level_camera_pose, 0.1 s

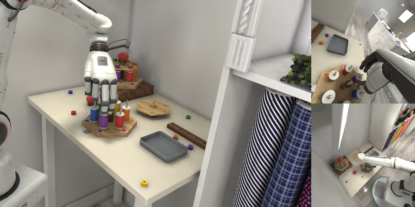R -128 480 1006, -2 100 -1, 30 -1 -95, 43, tips 21 34 177, 34 99 178, 9 99 178, -14 58 90, -31 56 80. Camera 587, 5 41 91, 99 -12 0
R468620502498600499530499405043t500500500i500500500m500500500r500500500l500500500

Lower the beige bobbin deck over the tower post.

R471611505498600499543499410044t500499500r500500503l500500502
